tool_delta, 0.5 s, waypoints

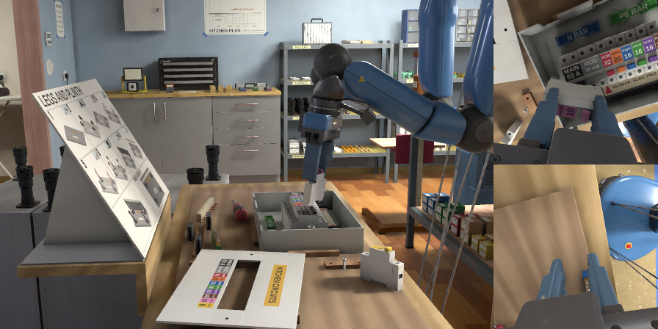R 211 298 1539, 0 100 0, 100 0 -3, 29. L 135 250 1111, -15 99 0, 48 7 87, 41. Base. Camera 414, 0 20 98, 100 1 0

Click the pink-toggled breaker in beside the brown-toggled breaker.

R500500500 L582599489497506587490 B500500500
